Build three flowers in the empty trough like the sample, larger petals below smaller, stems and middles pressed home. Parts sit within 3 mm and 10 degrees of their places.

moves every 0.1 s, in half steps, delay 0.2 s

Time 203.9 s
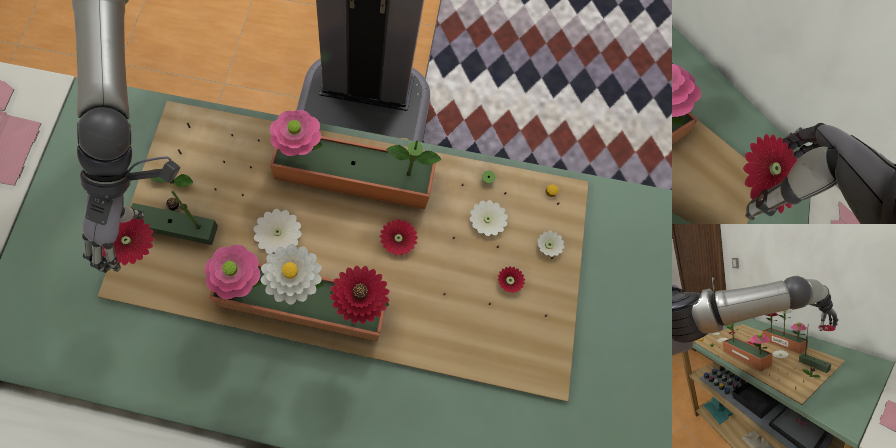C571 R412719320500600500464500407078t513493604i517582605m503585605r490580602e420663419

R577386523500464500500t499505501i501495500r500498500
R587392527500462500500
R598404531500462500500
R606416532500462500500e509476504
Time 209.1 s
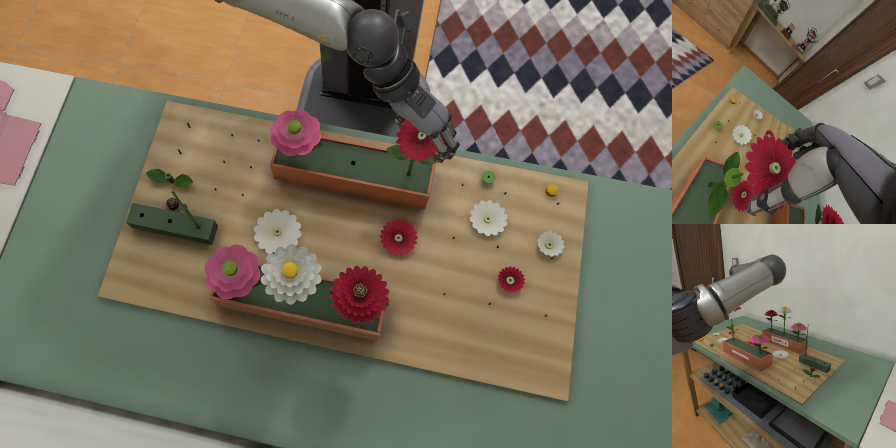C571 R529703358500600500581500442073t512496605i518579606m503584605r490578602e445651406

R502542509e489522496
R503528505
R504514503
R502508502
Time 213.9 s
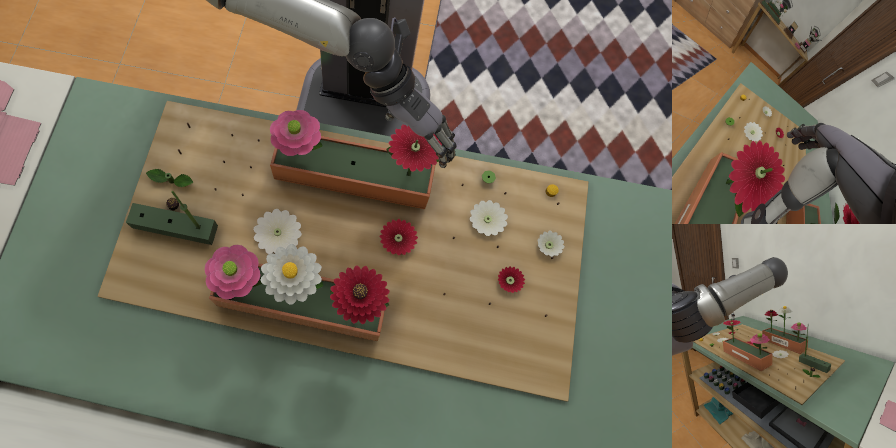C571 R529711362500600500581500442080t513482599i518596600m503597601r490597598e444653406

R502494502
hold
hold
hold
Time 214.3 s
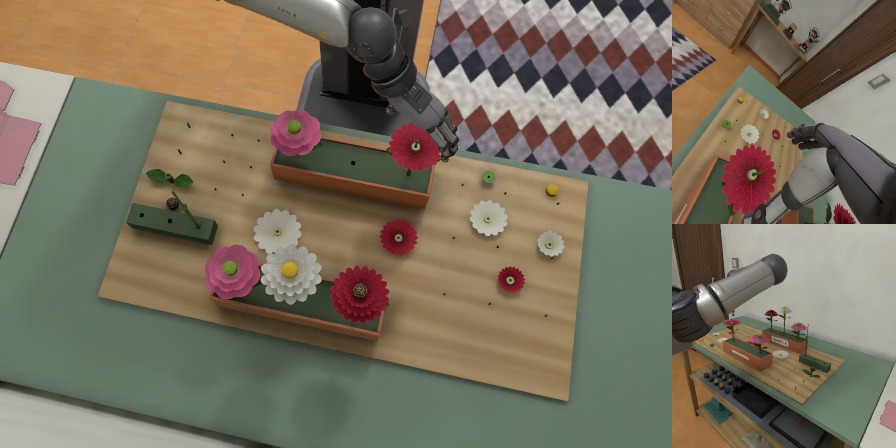C571 R529707362500600500581500442080t513482599i518596600m503597601r490597598e444651407

B500508500
B500520500
B500535500
B501547501
B501555501
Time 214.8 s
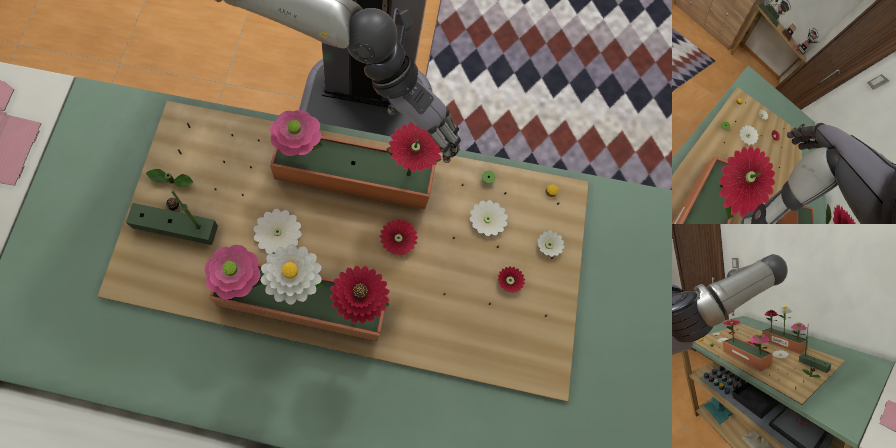C571 R530707361501600500581499442080t513482599i518596600m503597601r490597598e448651406

B501559501
R498500502 B500559501
B500556501
B500550501
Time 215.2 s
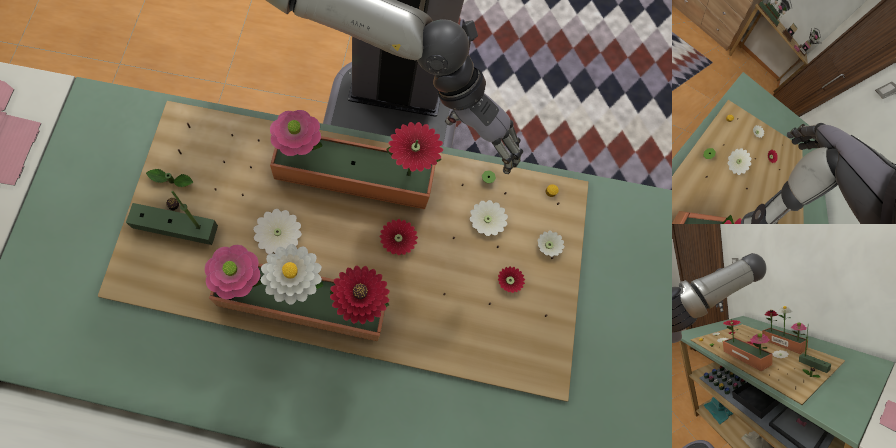C571 R552707356500600500581500442080t513482599i518596600m503597601r490597598e471650400

B501540500
B501527500
B500513500
hold
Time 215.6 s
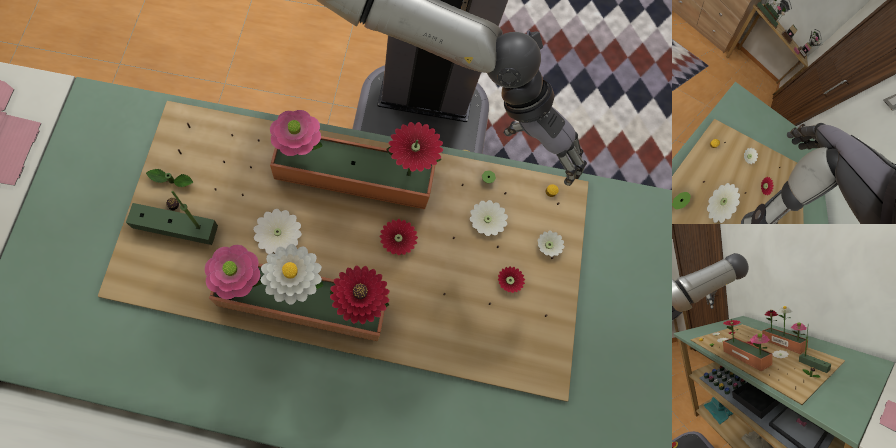C571 R577707351500600500581500442080t513482599i518596600m503597601r490597598e492650396

hold
hold
hold
hold
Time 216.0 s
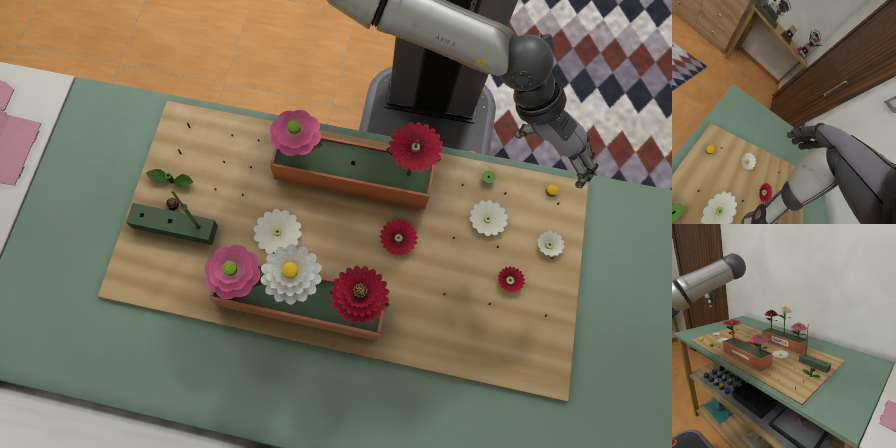C571 R578707350500600500581500442080t513482599i518596600m503597601r490597598e495650395

hold
hold
hold
R504502503i500499500
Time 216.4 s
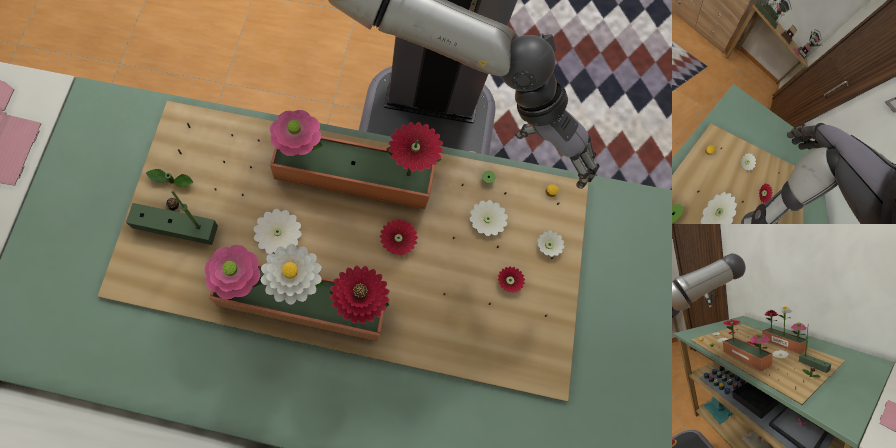C571 R579707350500600500582500442080t513482599i518596600m503597601r490597598e495650395

Rt500502502i501497502m501498501r500486503
Rt500505503i502495503m501495502r500455496
Rt500507503i502494503m502494503r501441473
Ri501495502m501495503r502456458
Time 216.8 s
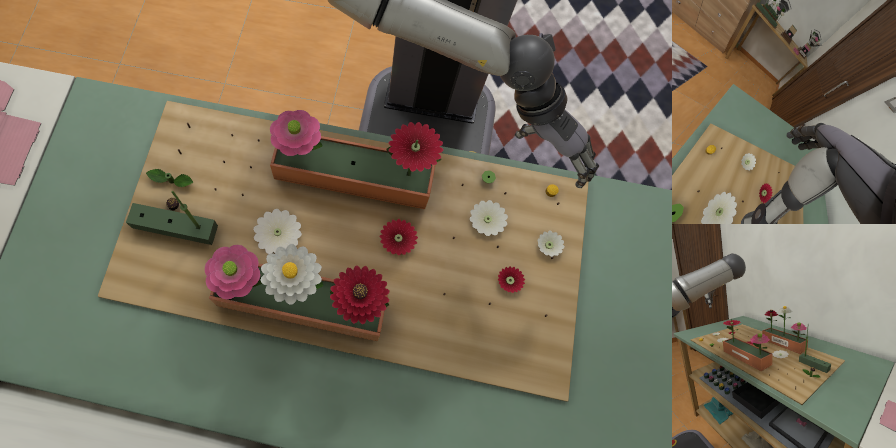C571 R579707350500600500581500442080t513482600i518595601m503597602r490594599e495650395

Rm501497502r502482464
Ri500499501
Rr500500494
hold
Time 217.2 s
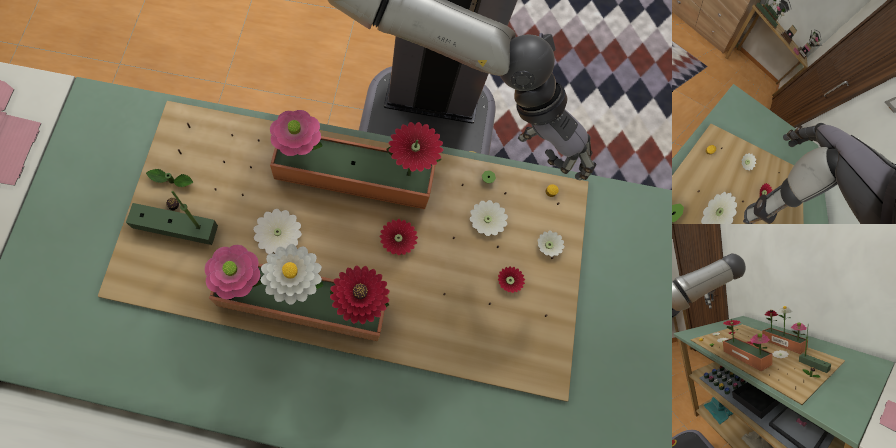C571 R579707350500600500581500442080t513489603i520590604m505591605r491535567e495650395

R498500500t500503501i500497501m500497500
R484496497500498500500
R465500491500494500500t500502501
R443520487500490500500
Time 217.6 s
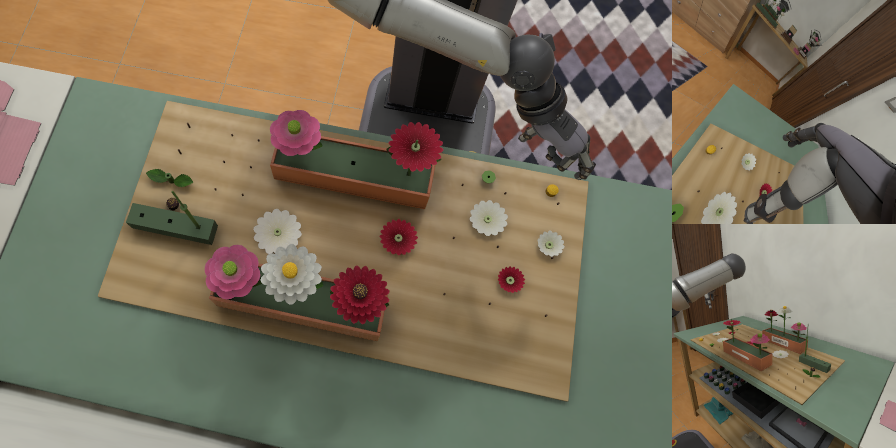C571 R579707350500600500582500442080t513490603i520588605m505589605r491534556e495650395

R426546482500488500500
R411570477500484500500
R403580473500480500500e428590517
R399586473500476502500
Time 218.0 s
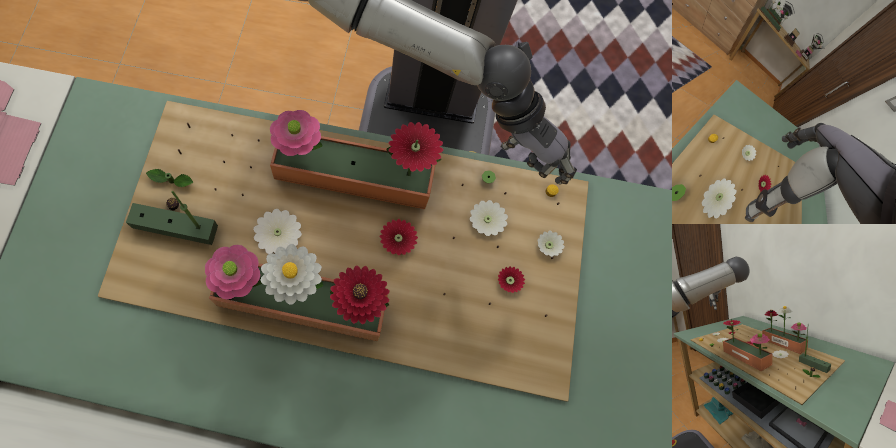C571 R570709348500600500584500446080t512492604i520587605m505587605r491534556e488654397

R399586475500474502500
R399588475500474502500
R401586475500474500500
R399586473500476500500
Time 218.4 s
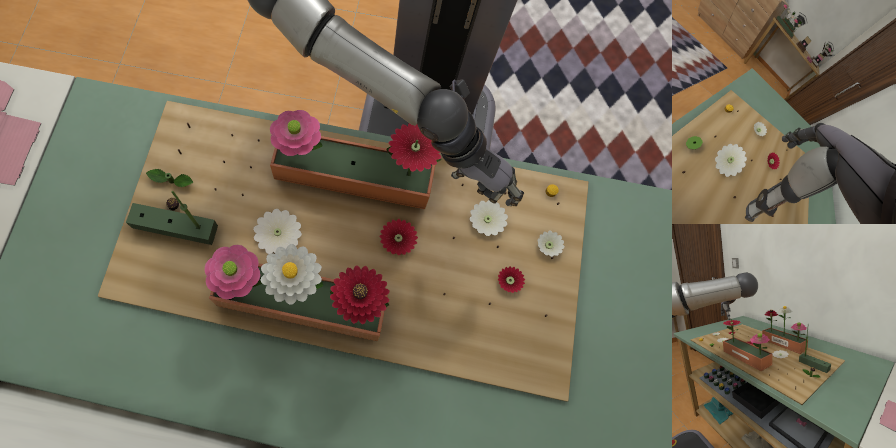C571 R553723342500600500590500457080t512492604i520587605m505587605r491534556e478667399

R403584473500478502500e483576517
R411580477498482502500
R428572482498484502500
R451560489
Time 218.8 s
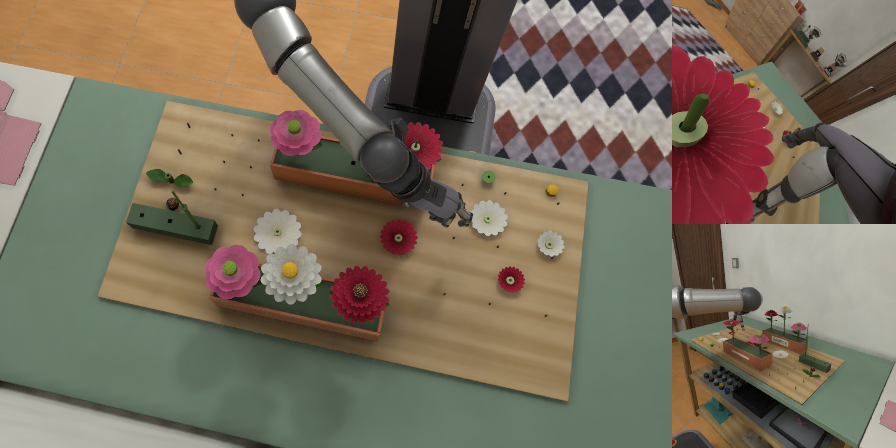C571 R535738337500600500596500471080t512492604i520587605m505587605r491534556e473679402

R474544495500494502500
R492526500
R500514502
R502506502500500500500
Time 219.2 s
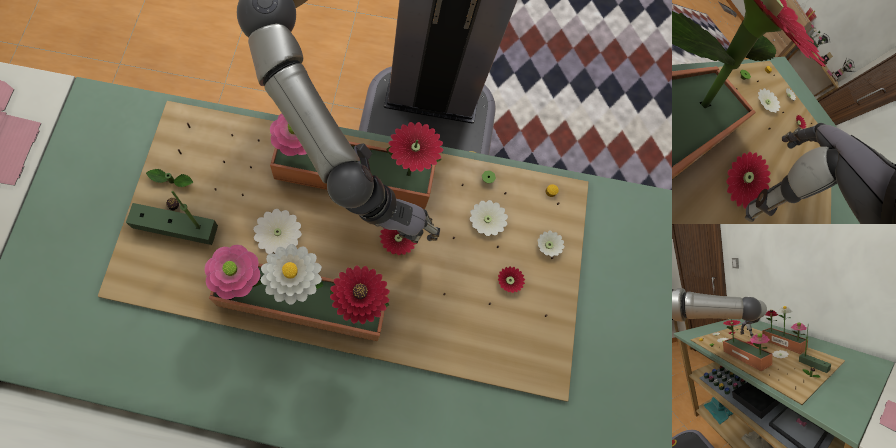C571 R525749334500600500597500478080t512492604i520587605m505587605r491534556e473686403

hold
hold
hold
R503512505
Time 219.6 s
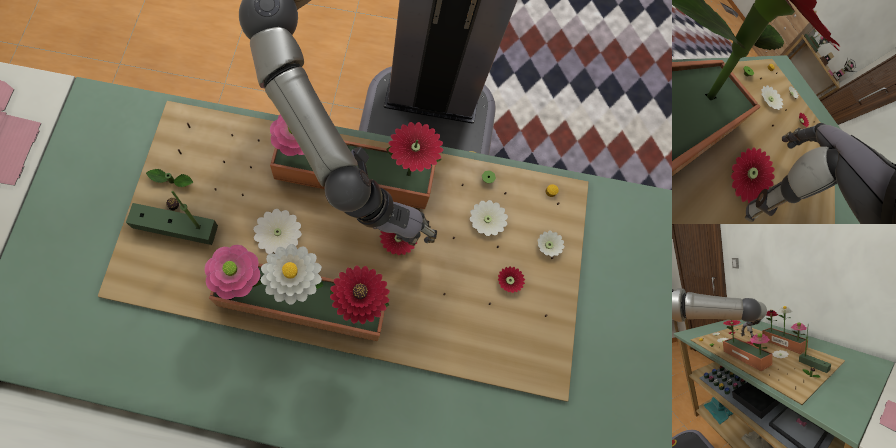C571 R524750334500600500598500478080t512492604i520587605m505587605r491534556e473687403

R501526506
R501542506500500500500
R501546506
R501542504
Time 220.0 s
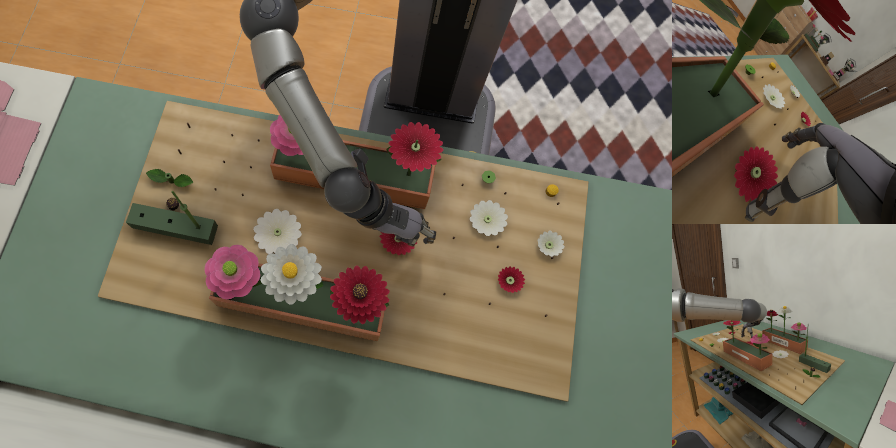C571 R524753334500600500598500478080t512492604i520587605m505587605r491534556e473687403

R501532504
R504520503
R504512503
hold
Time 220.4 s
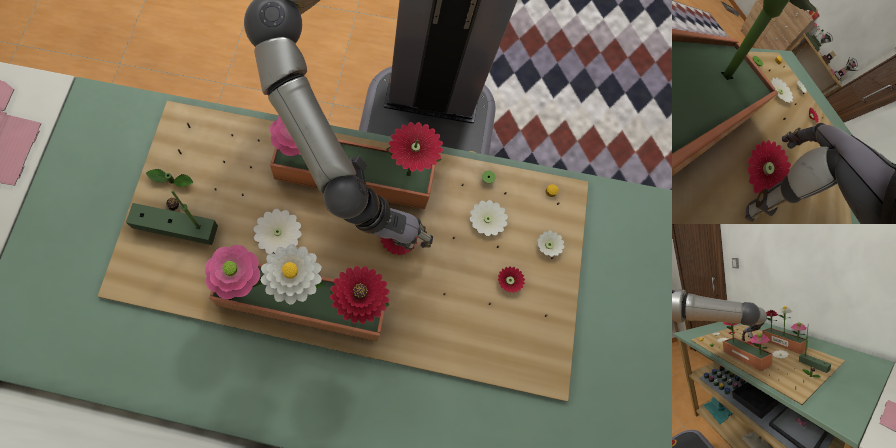C571 R524760335501600500598499478080t512492604i520587605m505587605r491534556e474691403

hold
hold
Rt500504500i500496500m500496500
Rt500505500i500495500m500495500
Rt500506500i500495500m500495500
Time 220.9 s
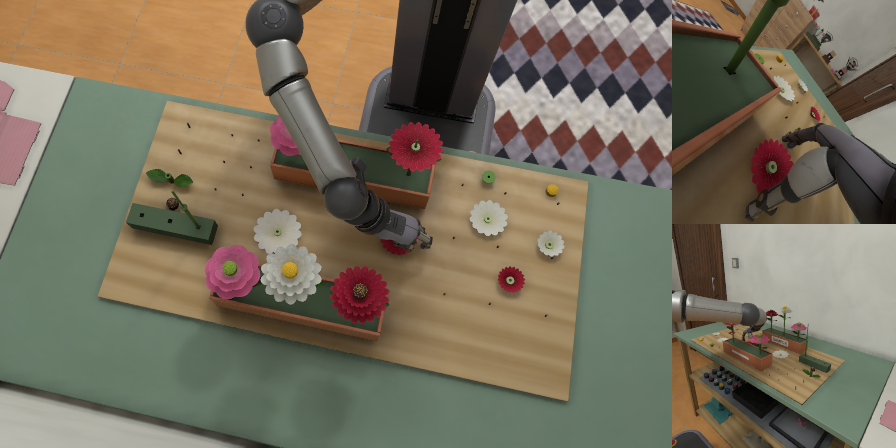C571 R524761335501600500598499478080t512492604i520586605m505587605r491534556e475692402

Rt500505500i500495500m500495500
Rt500506500i500495500m500495500
Rt500506500i500495500m500495500
Rt500501500i501500500m500495500
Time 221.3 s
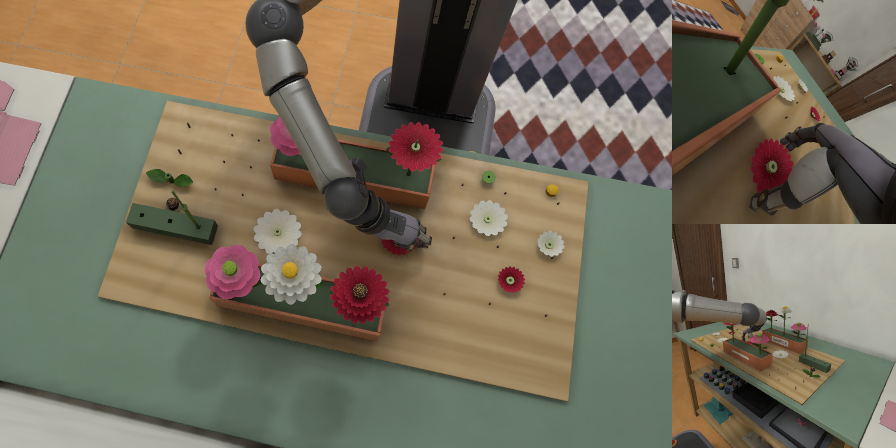C571 R524761335501600500598499478068t513499604i520579605m505580605r491534556e475692402

Rt500504500i500498500m500499500
Rt500507501m500499500r500500498
Ri500497500
R503496505m500498500r500500497
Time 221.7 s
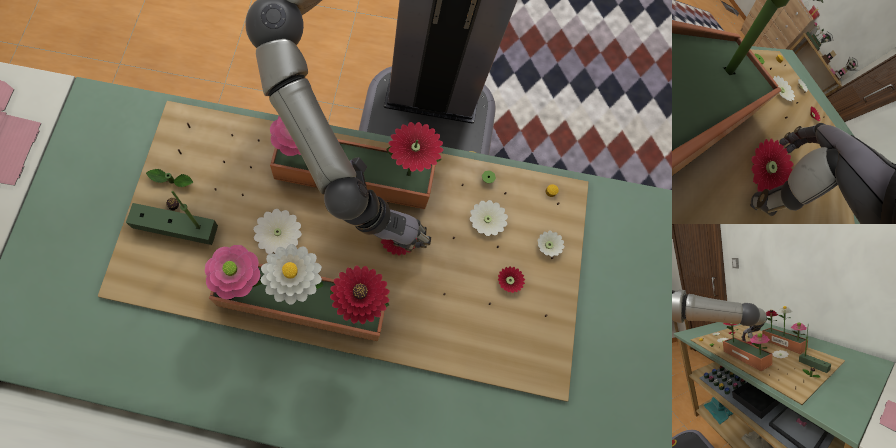C571 R524761335501600500598499478065t513500604i520578605m505578605r491534556e475692402

R503488505i500496500m500497500
R501476504
R502464502500502500500r500501498
R504450503500504500500e490488508
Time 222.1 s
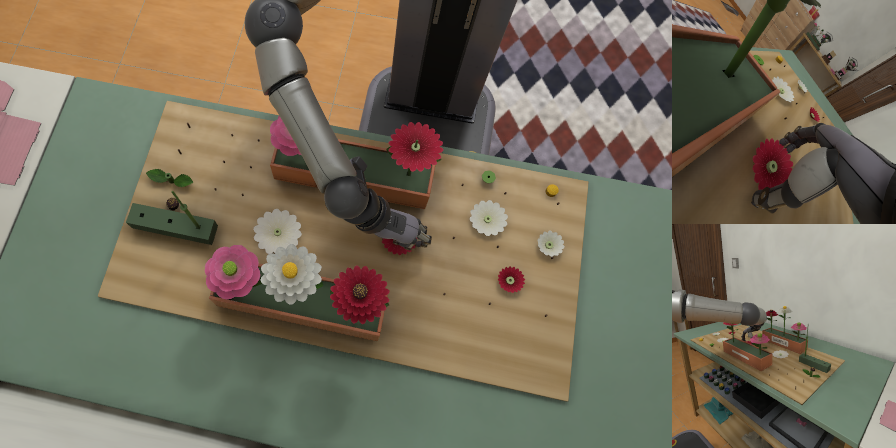C571 R524760335501600500598499478063t513502605i520577605m505578605r491534553e474691403

R503436505500506500500e486484512
R503424505500510500500
R503410507500512500500
R505398507500516502500
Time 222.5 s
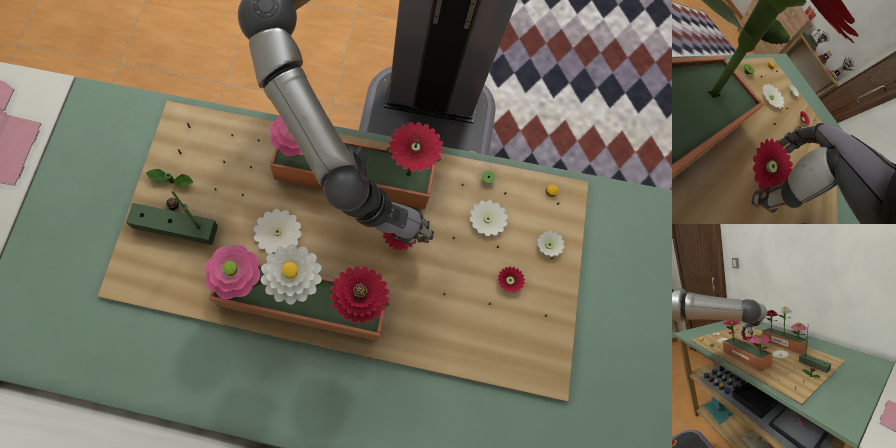C571 R524752335501600500597499476062t513502605i520577605m505577605r491535551e472688404

R504384511500520502500
R507374516500524500500
R508366522500526500500e479442526
R511364529500526500500e480448529
